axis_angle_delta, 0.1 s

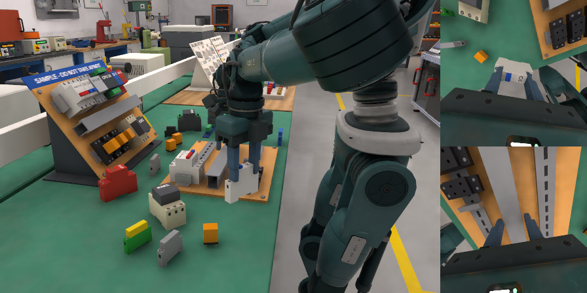R 352 -38 52, 1 -1 -100, 100 -1 1, 44. L 259 262 124, 0 0 -100, -60 -80 0, 44. Base. Camera 171 865 420, 21 -91 -37, -98 -22 0

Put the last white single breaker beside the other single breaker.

right position: 0.0 0.0 0.0; rotation: 0.36 0.92 0.18 0.2; gripper: 5.1
left position: 1.4 -1.7 2.5; rotation: 0.00 0.00 1.00 10.3; gripper: 3.5
base: 0.0 0.0 0.0
